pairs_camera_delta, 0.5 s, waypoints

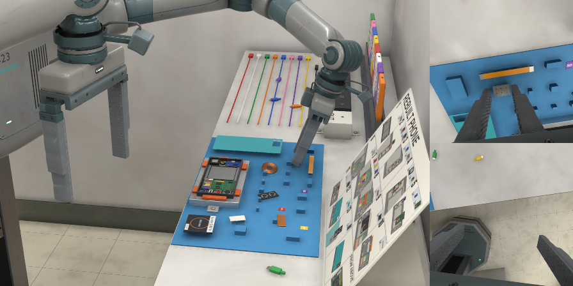R -170 37 961, 1 90 44, -43 40 -81, 128. L 200 25 1624, -31 84 45, -16 42 -89, 36. Base. Camera 768, -1 -90 -44

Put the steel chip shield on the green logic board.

R: position x=+0 y=+0 z=+0 rotation rx=+0.1 ry=+0.0 rz=+0.0 | L: position x=+0 y=+14 z=+5 rotation rx=+2.0 ry=-0.6 rz=+1.0 | base forward=+0 left=+0 turn_left=+0.0
